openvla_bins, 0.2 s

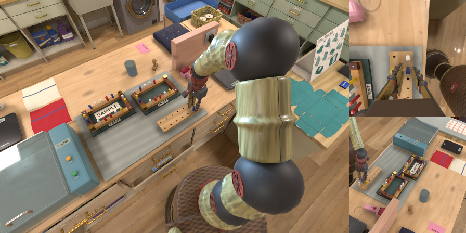R 109 -57 923, 0 51 86, 62 67 -40, 26. Camera 841, 0 -51 -86

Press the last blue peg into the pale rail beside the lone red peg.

128 129 129 128 128 128 1
